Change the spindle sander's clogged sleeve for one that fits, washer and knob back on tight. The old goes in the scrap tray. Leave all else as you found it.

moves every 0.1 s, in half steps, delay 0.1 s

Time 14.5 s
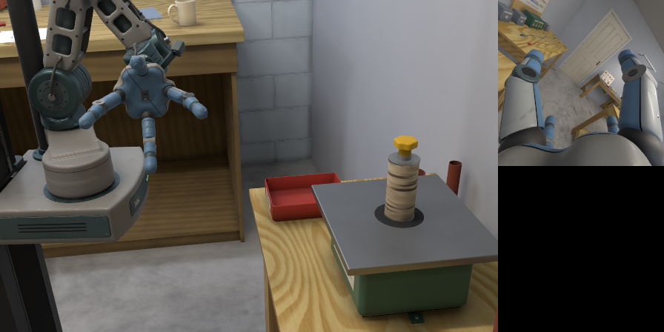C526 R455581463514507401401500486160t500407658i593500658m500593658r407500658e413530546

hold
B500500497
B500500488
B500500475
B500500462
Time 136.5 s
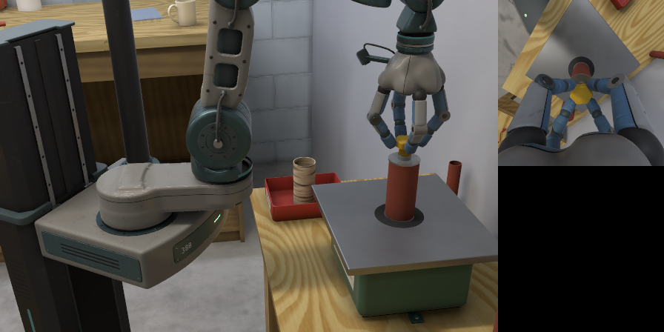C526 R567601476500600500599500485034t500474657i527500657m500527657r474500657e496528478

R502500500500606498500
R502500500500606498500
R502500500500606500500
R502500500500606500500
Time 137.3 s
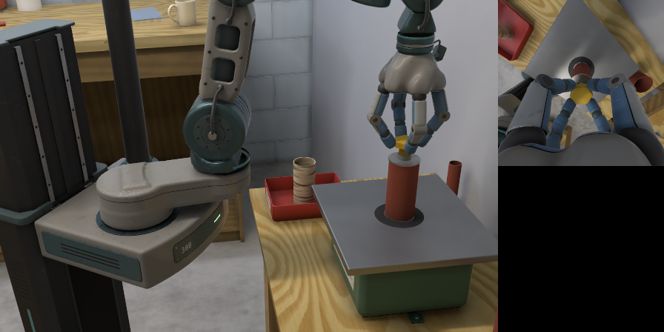C526 R568601477500600500485500401034t500474657i527500657m500527657r474500657e497528485

R502500500498606500500
R502500500500604500500
R500500498500590500500
R500500498500572498500m501478490
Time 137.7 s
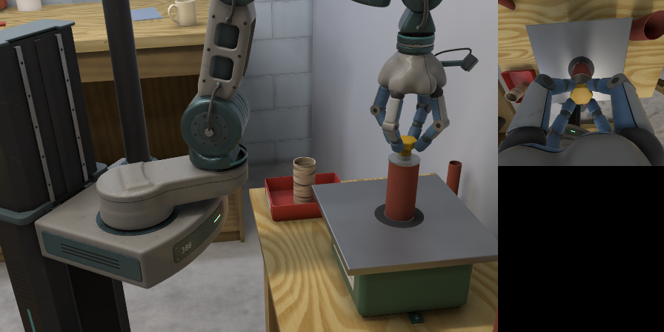C526 R568601477500600500420500440034t500474657i527500657m500527657r474500657e497529488

R500500498500542500500m501478490
Rm501478490
Ri477499489m501478490
Rt500515494m501478490
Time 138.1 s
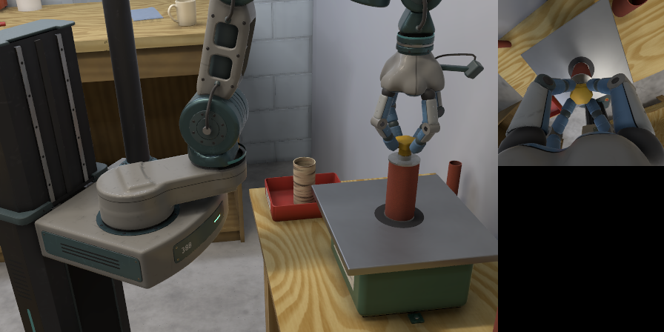C526 R568601477500600500407500462034t500474657i527500657m500527657r474500657e497529489

Rt500512495i482500492m501483492r517500492
R500500498500498500500t500504499i494500498m500494498r506500498
Rt500499500i501500500m500501500r499500500
R500500500500496500500t500497500i503500500m500503500r497500500
R500500500500490500500t500495500i505500500m500505500r495500500
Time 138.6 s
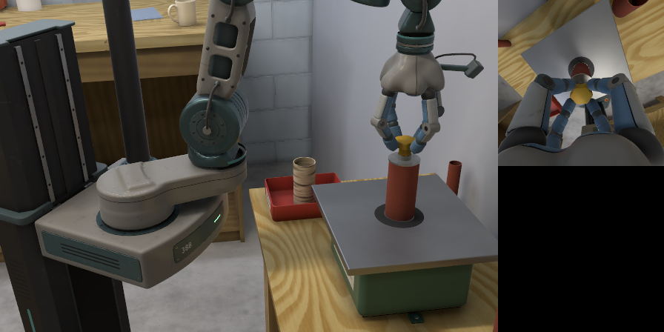C526 R568601477500600500408500461038t500472658i529500658m500529657r471500658e497529489

R500500500500464500500t500493500i507500500m500507500r494500500
R500500500500434500500i504500500m500504500
R500500500500412500500t500498500e499500496
R500500498500400500500
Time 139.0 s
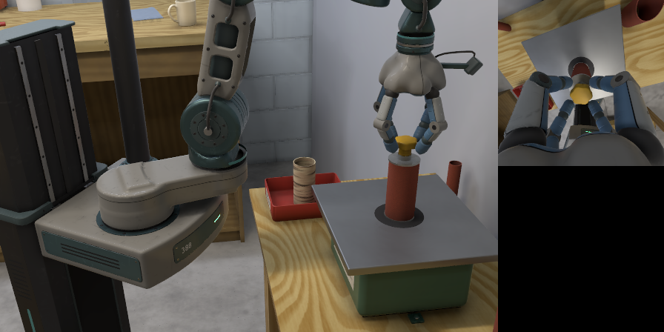C526 R568601476500600500433500426050t500465658i534500658m500534657r466500658e497529488

R500500500500394500500
R500500500500394500500
R500500500500394500500
R500500500500394500500
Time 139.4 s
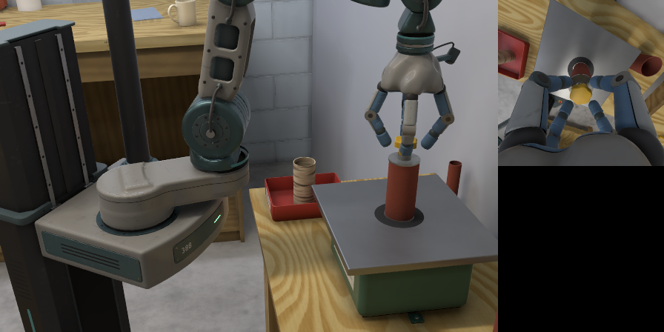C526 R568601477500600500505500400050t500466658i534500658m500534657r466500658e496528485

R500500498500394500500
R500500498500394500500
R500500500500394500500
R500500500500394502500
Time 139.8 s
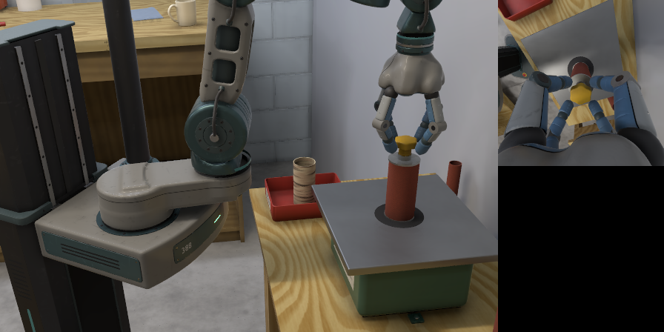C526 R568601477501600500575500434050t500466658i534500658m500534657r466500658e496528481

R500500500500394502500
R500500500500394500500
R500500500500394500500
R500498500500394500500
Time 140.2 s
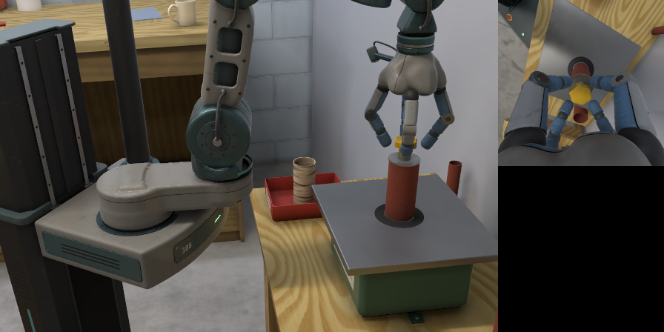C526 R568601477500600500600500507050t500466658i534500658m500534657r466500658e496528477

R500500500500394500500
R500500500500394500500
R500500500500394500500
R500500500500394500500
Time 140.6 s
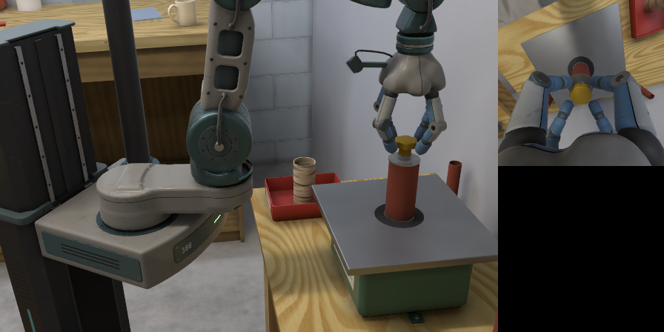C526 R568601477500600500573500569050t500466658i534500658m500534657r466500658e496528473

R500500500500394500500
R500500500500394500500
R500500498500394500500
R500500498500394500500
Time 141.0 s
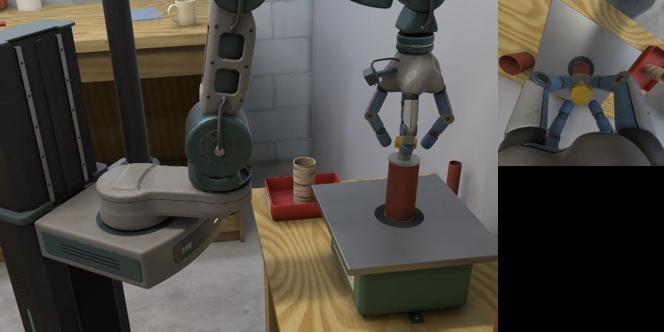C526 R568601477500600500492500600050t500466658i534500658m500534657r466500658e496528469

R500498500500394500500
R500498500500394500500
R498500500500394500500
R498500500500396500500
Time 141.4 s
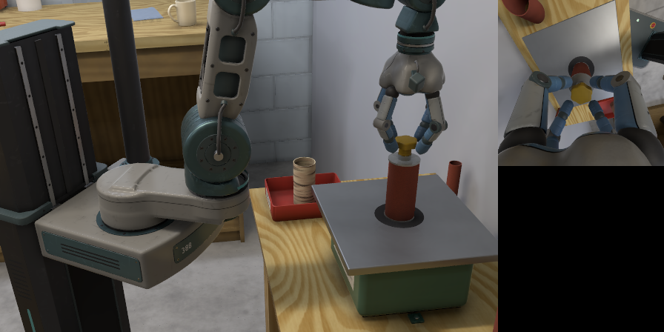C526 R568601477500600500430500572050t500466658i534500658m500534657r466500658e497529465

R500500500500410500500
R500500500500430500500
R500500500500460500500
R500500500500486500500
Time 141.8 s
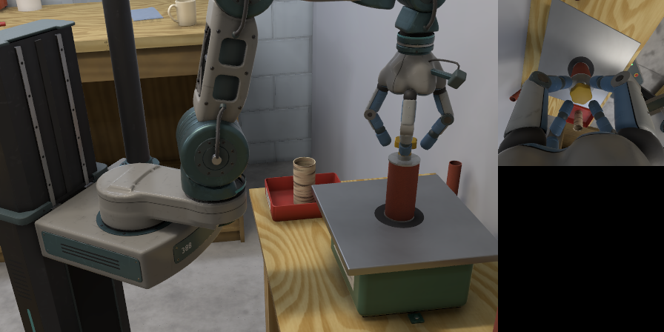C526 R568601477500600500402500519050t500466658i534500658m500534657r466500658e497529463

hold
hold
Rt500506500i495500500m500495500r506500500
R500500500500502500500
R500500500500504500500t500506500i495500500m500495500r506500500
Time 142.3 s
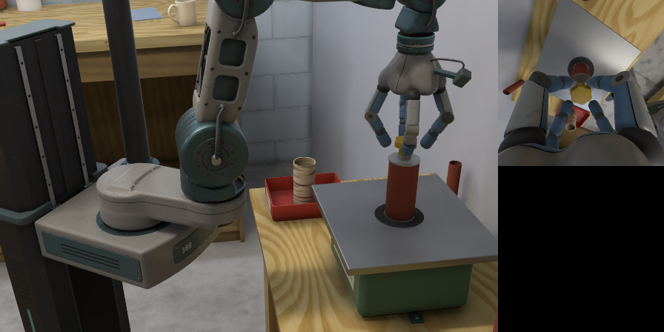C526 R568601477500600500401500517044t500469658i532500658m500532657r468500658e497529463

R500500500500504500500t500506500i495500500m500495500r506500500
R500500500500504500500t500501500i495500500m500495500r506500500
R500500500500510500500t500505498i494500498m500494498r507500498
R500500500500538500500t500514493i480500491m500480491r520500490
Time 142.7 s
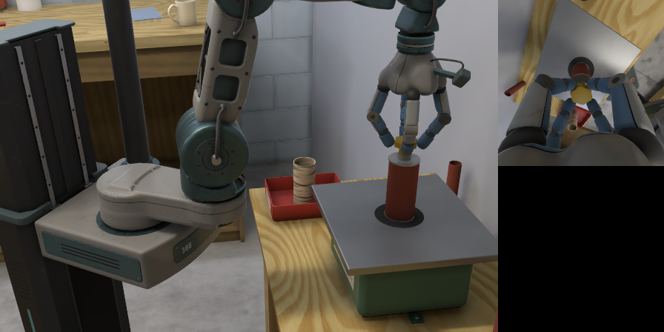C526 R568601477500600500402500521038t500472658i529500658m500529658r472500659e497529464

R500500500500568500500t500523488i468500482m500468482r533500481e496498515
R500500500500590500500t500525486i464500478m500465478r536500477
R498498500500602500500t500524487m500465479
R498498500500606498500r535500478
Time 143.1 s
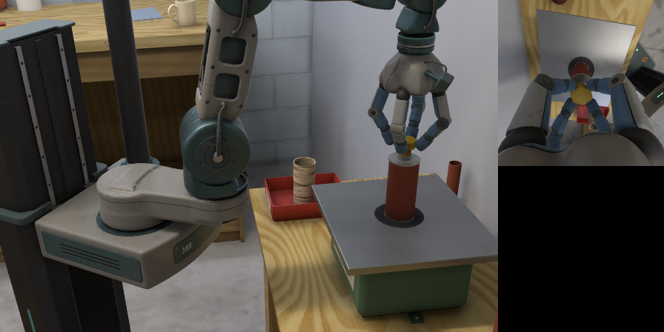C526 R568601477500600500433500574034t500474657i527500657m500527657r474500657e497529466

R498498500500606500500
R500498500500606500500
R500498500500608500500
R500498500500608500500
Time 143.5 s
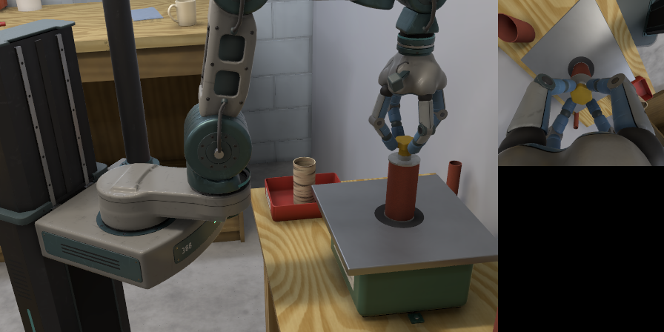C526 R568601476500600500506500600034t500474657i527500657m500527657r474500657e496528469

R500498502500606500500
R500498502500606500500
R500498502500606500500
R500498502500606500500
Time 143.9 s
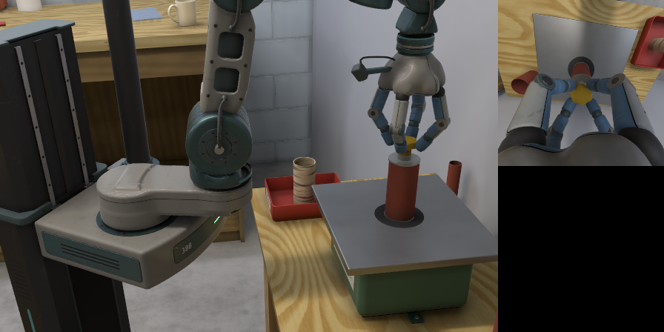C526 R568601476500600500575500566033t500474657i527500657m500527657r474500657e496528473

R500498502500606500500
R500498502500608500500
R502498502500608500500e502500526
R502498502500606500500
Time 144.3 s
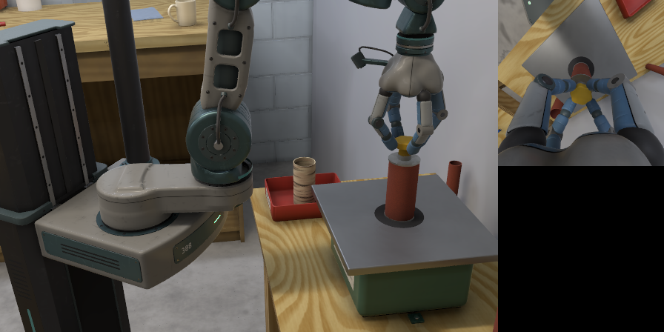C526 R567601476500600500600500502033t500474657i527500657m500527657r474500657e496528478

R502498502500606500500
R502498500500606500500
R502498500500608500500
R502498500500608500500
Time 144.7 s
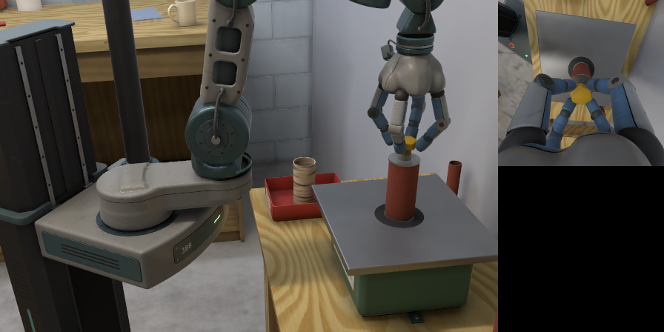C526 R567601477500600500572500431033t500474657i527500657m500527657r474500657e496528482

R502498500500608500500
R502498500500608500500
R502498500500606498500
R502498500500596498500
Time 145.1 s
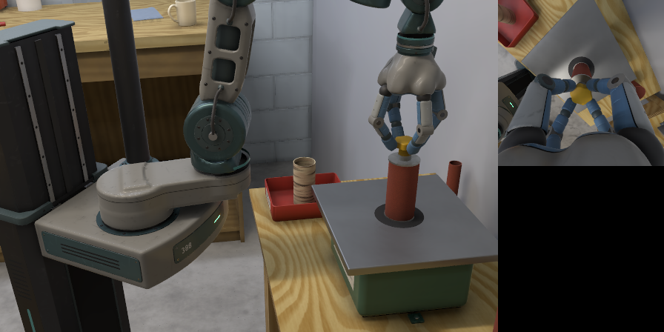C526 R568601477500600500503500400033t500474657i527500657m500527657r474500657e496528485

R502498500500580500500
R502498500500550500500t500523488
R500498498500524500500
hold
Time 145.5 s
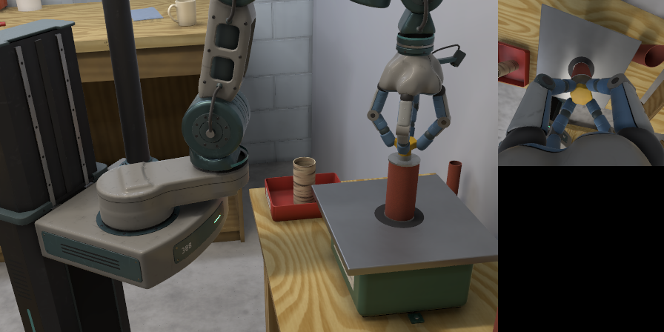C526 R568601477500600500460500408033t500475657i527500657m500527657r474500657e497529487

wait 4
R501498496
hold
hold
R500498498500508500500t500512495i481500491m500481491r519500490
R500498498500506500500t500501500i501500500m500501500r501500500
R500498498500504500500t500498500i502500500m500502500r498500500
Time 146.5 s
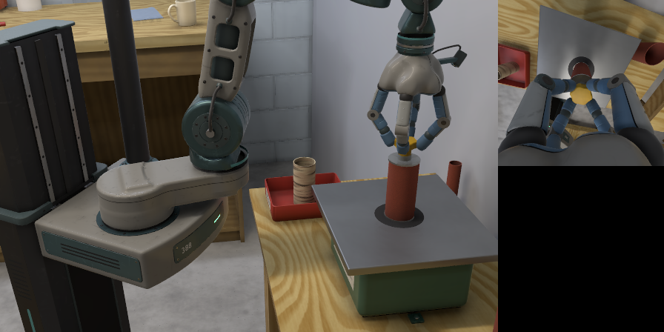C526 R568601477500600500460500408034t500474657i527500657m500527657r474500658e497529486

R500498498500502500500t500496500i504500500m500504500r496500500
R502500498500500500500t500490500i510500500m500510500r489500500
R500496498500498500500t500477499i522500500m500522500r476500499
R500480500t500468499i531500500m500531500r469500499
